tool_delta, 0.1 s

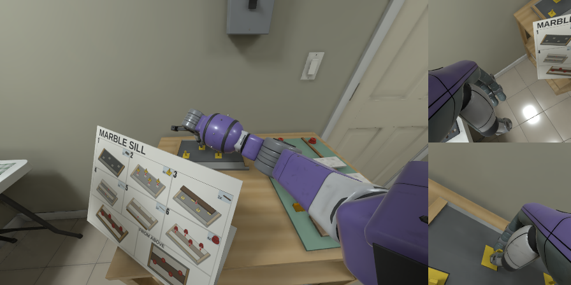R -61 428 574, 5 100 8, 14 -8 99, 0, tips 15 37 124, 17 56 125, 7 45 63, -10 43 56. L -498 44 135, 3 91 -42, 7 -42 -90, 30, tips 15 -24 125, 23 -69 125, 6 -69 125, -10 -40 66. Base. Head -33 36. Camera 467, 0 59 81, 100 0 0

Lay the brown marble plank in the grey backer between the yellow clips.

R500500500500500500509t500493500i499508500m500499504r500497506 L500500500500500500499t500500500i500500500m500500501r500500500 E500500
